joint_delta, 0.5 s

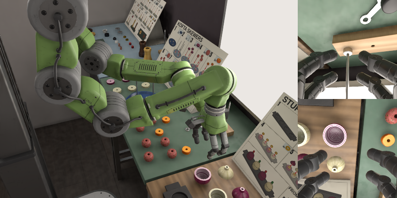R joints 14 -11 39 82 125 142 21, 448 -290 130, 0 0 -100, 0 100 0, 56, tips 18 -36 147, 18 36 147, -18 36 147, -18 -36 146. L joints -38 16 14 61 149 67 93, 591 -141 89, 55 -20 -81, 34 94 0, 29, tips 18 23 146, 18 -22 146, -18 -22 147, -18 22 146. Torso joints 844. Base. Camera 11 -794 795, 33 73 -59, 91 -42 -1

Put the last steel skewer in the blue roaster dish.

R500502499499501499500500t500500500i500500500m500500500r500500500 L509575455417514438529501t500500500i500500500m500499500r500500500 B500500500
